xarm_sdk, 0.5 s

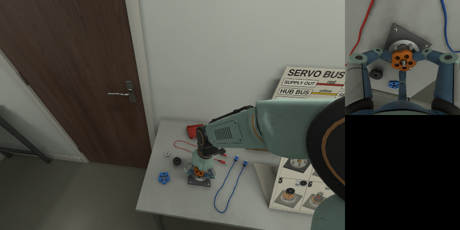R 361 140 36, 1 2 -100, -100 6 -1, 47, tips 0 -32 135, 27 15 132, -27 16 133. Base. Camera 61 221 625, 74 10 -66, 13 -99 0
arm.set_servo_cartesian([361.3, 139.6, 36.4, -179.2, 1.2, -93.6])
arm.set_gripper_position(281)
arm.move_thumb(0.0, -32.2, 134.8)
arm.move_index(27.3, 14.9, 132.3)
arm.move_middle(-27.0, 15.5, 133.1)
base.move(0.0, 0.0, 0.0)

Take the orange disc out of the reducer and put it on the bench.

arm.set_servo_cartesian([361.2, 139.8, 40.2, -179.3, 1.2, -93.6])
arm.set_gripper_position(194)
arm.move_thumb(0.0, -27.7, 133.1)
arm.move_index(22.0, 12.3, 130.5)
arm.move_middle(-21.5, 12.4, 130.9)
